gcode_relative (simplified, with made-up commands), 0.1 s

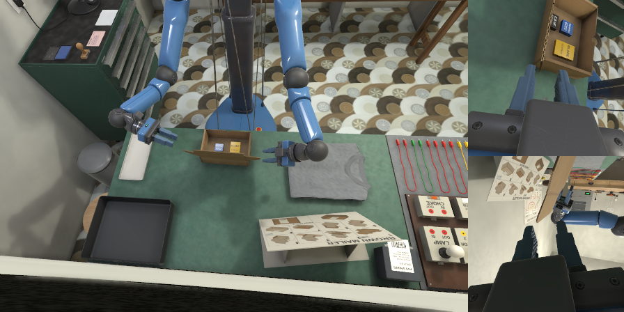R 658 -186 262, 22 94 -27, -96 15 -24, 28. L 660 192 186, -18 -73 -66, -95 -4 30, 28. Base. Camera 1107 158 1088, -43 -10 -90, -11 99 -6

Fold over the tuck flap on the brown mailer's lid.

T1 G91 G1 X5.9 Y7.3 Z-1.2 A3.3 B5.4 C2.0 S28.0
T2 G91 G1 X0.6 Y-0.8 Z0.6 A0.0 B0.4 C-0.5 S28.4
